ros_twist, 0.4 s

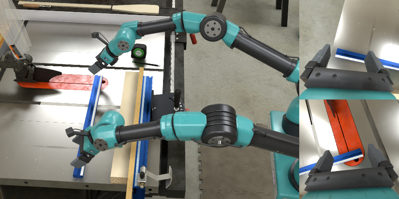R 937 -260 100, 67 0 -74, -9 -99 -9, 94. L 892 269 98, 65 4 -76, 18 -98 10, 94. Camera 522 1397 1350, 8 -76 -65, -99 -13 3

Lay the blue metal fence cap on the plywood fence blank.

right_twist: {linear: {x: 0.028, y: 0.002, z: -0.046}, angular: {x: 0.04, y: 0.06, z: -0.04}}
right_gripper: {position: 0.094}
left_twist: {linear: {x: 0.026, y: 0.004, z: -0.045}, angular: {x: -0.03, y: 0.05, z: 0.07}}
left_gripper: {position: 0.094}
